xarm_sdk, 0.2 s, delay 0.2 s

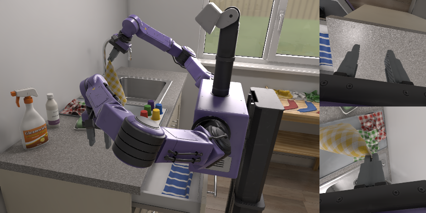R 598 -312 1233, 55 -1 -84, 84 -2 55, 2. L 443 190 1063, 0 -7 -100, 100 -2 1, 50. Base. Camera 97 902 1555, 17 -90 -41, -98 -21 4
right.set_servo_cartesian([598.2, -311.9, 1233.3, 146.8, -0.1, 88.9])
right.set_gripper_position(17)
left.set_servo_cartesian([443.1, 190.2, 1062.7, 179.7, 4.1, 89.0])
left.set_gripper_position(454)
base.move(0.0, 0.0, 0.0)

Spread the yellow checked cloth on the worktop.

right.set_servo_cartesian([571.0, -284.8, 1286.7, 143.6, 0.1, 88.9])
right.set_gripper_position(51)
left.set_servo_cartesian([451.2, 179.9, 1063.3, 179.5, 16.2, 88.9])
base.move(-0.2, 0.0, 0.0)
